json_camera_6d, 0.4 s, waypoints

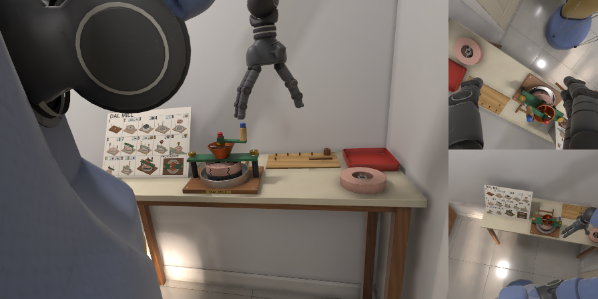R 128 -122 738, 12 94 31, -96 19 -22, 152, tips 0 -92 177, 15 90 178, -15 90 178. Base. Camera 428, -12 -94 -32
{"arm": {"position": [0.128, -0.122, 0.738], "rotation": [0.266, 0.272, -0.925, -0.956, 0.194, -0.218], "gripper": 0.152, "thumb": [0.000, -0.092, 0.177], "index": [0.015, 0.090, 0.178], "middle": [-0.015, 0.090, 0.178]}, "base": [0.000, 0.000, 0.000]}

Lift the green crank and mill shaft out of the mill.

{"arm": {"position": [0.128, -0.122, 0.738], "rotation": [0.267, 0.273, -0.924, -0.957, 0.192, -0.219], "gripper": 0.152, "thumb": [0.000, -0.092, 0.177], "index": [0.015, 0.090, 0.178], "middle": [-0.015, 0.090, 0.178]}, "base": [-0.083, 0.040, 0.201]}
